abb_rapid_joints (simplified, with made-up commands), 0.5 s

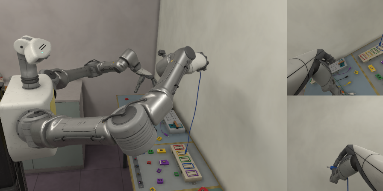R joints 99 72 -67 94 -113 35 -101, 733 -128 590, 52 62 -59, 82 -16 55, 0, tips 18 40 122, 19 61 123, 7 49 68, -11 47 60. L joints 63 60 -39 124 59 -97 66, 636 222 335, 0 0 -100, -100 0 0, 104, tips 9 10 133, 25 -112 135, 7 -113 135, -11 -113 131. Torso joints 747. Base. Camera 190 -974 901, 31 85 -42, 95 -32 5
T_ROB_R: MoveAbsJ [99.1,71.9,-66.6,93.9,-113.5,35.4,-100.8], v10, fine, tool0;
T_ROB_R: g_MoveTo 0.0;
T_ROB_R: Set_thumb [17.9,39.6,121.7];
T_ROB_R: Set_index [19.3,60.5,123.4];
T_ROB_R: Set_middle [6.9,49.2,67.7];
T_ROB_R: Set_ring [-11.1,47.2,60.2];
T_ROB_L: MoveAbsJ [62.6,59.8,-39.4,123.8,59.0,-97.1,65.9], v10, fine, tool0;
T_ROB_L: g_MoveTo 103.7;
T_ROB_L: Set_thumb [8.8,9.9,133.1];
T_ROB_L: Set_index [24.9,-112.5,134.8];
T_ROB_L: Set_middle [6.5,-112.6,135.3];
T_ROB_L: Set_ring [-11.3,-113.2,131.3];
Set_torso [747.2];
Set_base [0.0,0.0,0.0];

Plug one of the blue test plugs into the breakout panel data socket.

T_ROB_R: MoveAbsJ [99.1,72.0,-66.6,93.9,-113.5,35.4,-100.7], v500, fine, tool0;
T_ROB_R: Set_thumb [16.9,49.6,117.7];
T_ROB_R: Set_index [20.8,51.9,119.2];
T_ROB_R: Set_middle [6.9,49.2,67.9];
T_ROB_R: Set_ring [-11.1,47.2,60.3];
Set_base [22.7,160.3,4.0];
